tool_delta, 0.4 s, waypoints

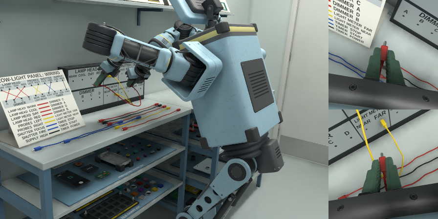R -158 321 1590, -44 66 60, 81 0 59, 11. L -287 287 1409, -58 79 18, 30 0 95, 11. Base. Camera 1338, 1 27 96, 100 -5 0

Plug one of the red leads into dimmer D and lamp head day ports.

R509438526518500484489 L540503508485501518489 B500500500
